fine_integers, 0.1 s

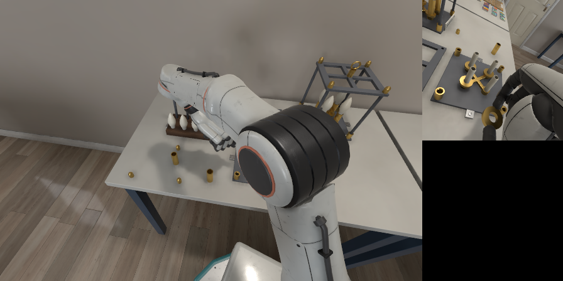R 444 365 931, 10 -1 -99, 1 -100 1, 20, tips 24 37 154, 24 94 156, 9 64 89, -14 60 80, -31 60 72. Base. Head 27 49. Camera 10 194 1487, 58 29 -76, 45 -89 0
44373,36452,93108,31243,168,1632,2026,2396,3743,15443,2416,9407,15604,923,6391,8916,-1389,6049,7952,-3125,5986,7236,0,0,0,4639,8607

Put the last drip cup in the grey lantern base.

45127,30330,92830,30826,-3333,1517,513,2396,4543,15143,2519,8758,15385,925,6394,8906,-1403,6078,7915,-3078,5983,7237,1,-1,0,4638,8607
